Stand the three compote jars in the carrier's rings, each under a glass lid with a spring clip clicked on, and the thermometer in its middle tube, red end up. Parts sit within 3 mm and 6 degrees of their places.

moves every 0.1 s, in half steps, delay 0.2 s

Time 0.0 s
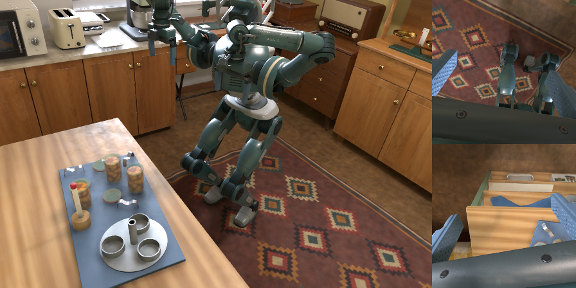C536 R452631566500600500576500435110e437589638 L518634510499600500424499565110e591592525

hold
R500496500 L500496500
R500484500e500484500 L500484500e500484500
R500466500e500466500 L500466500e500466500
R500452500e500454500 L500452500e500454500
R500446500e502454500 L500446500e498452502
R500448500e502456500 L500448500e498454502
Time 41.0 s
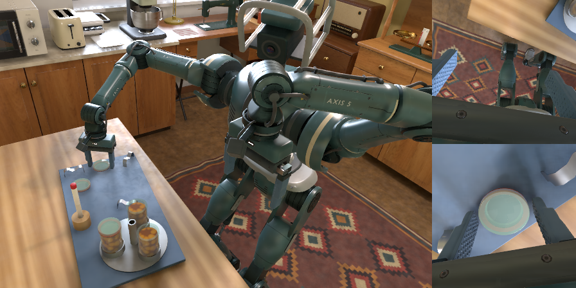C536 R408701483500600500400500502059e434619548 L523610370499600500431499572110e596569378

hold
R502496500
R502478500500500500494
R502454498
R507430487
R517416472e499476494
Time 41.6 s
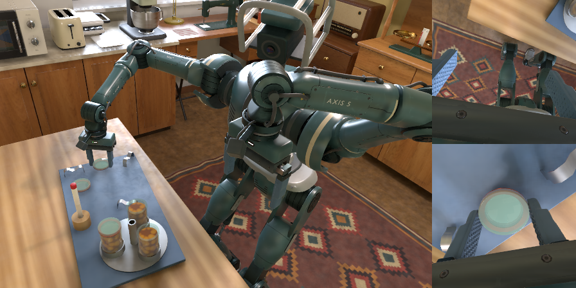C536 R409696483500600500400500502057e435618549 L522610370499600500431499572110e596569378

R535424448e491468475
R549442427e483468452
R557464412e479468436
R560478405
R562484405
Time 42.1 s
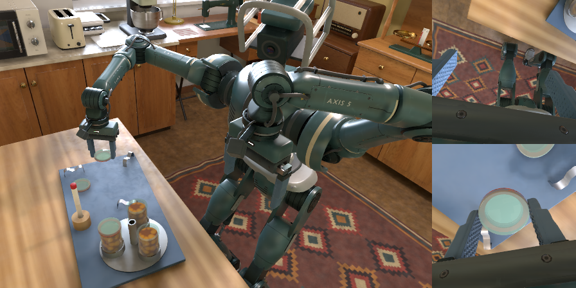C536 R418680468500600500400500502057e432611540 L523610370499600500431499572110e596569378

R563484407
R562484405
R562484405
R562484405e504478403
R562484405e512476400
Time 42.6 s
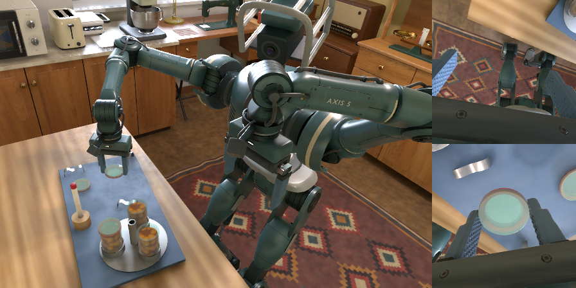C536 R435676443500600501400500502057e429605516 L523610370499600500431499572110e596569378

R560484405
R561484407
R561484407
R562484405
R561484407
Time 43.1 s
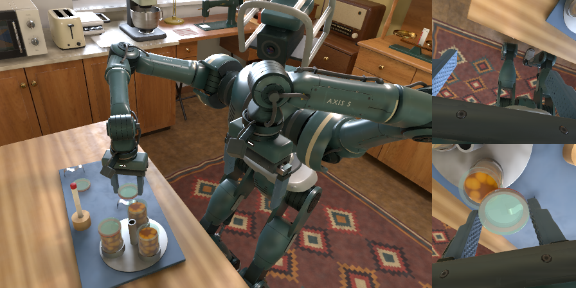C536 R451671418500600501400500502057e434601490 L522610370499600500431499572110e596569378

R559486411
R550500424
R538514442
R519528468
R507532487
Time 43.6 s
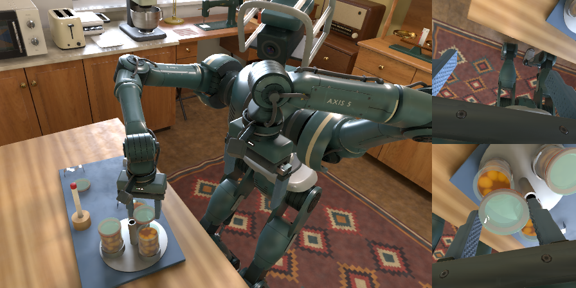C536 R465670397500600501400500502057e446603469 L523610370499600500431499572110e596569378

R502524498
hold
R500500500
hold
hold
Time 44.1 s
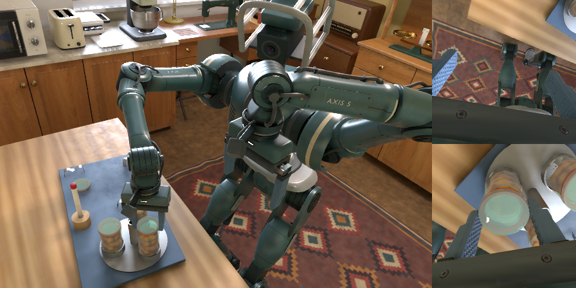C536 R466675396500600500400500502057e446606467 L523610370499600500431499572110e596569378

hold
R498510498
R498520498
R498524498
R500520500
R500512500
hold
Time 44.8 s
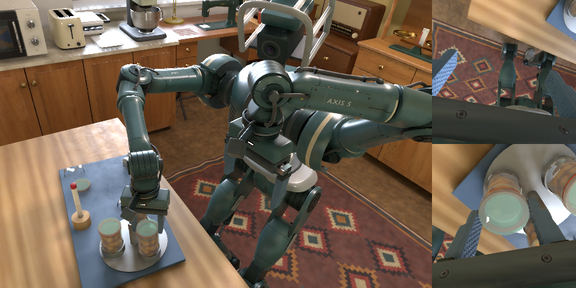C536 R466679395500600500400500502057e446608466 L523610370499600500431499572110e596569378

hold
R500504500500500500511
hold
hold
hold
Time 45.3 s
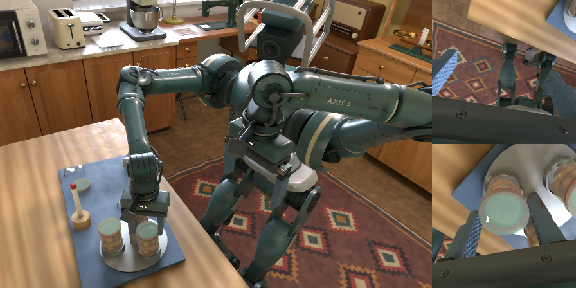C536 R466680395500600500400500502064e446609466 L523610370499600500431499572110e596569378

R500496500e504490498
R498478502
R496460504500500500511
R484450516
R467452530
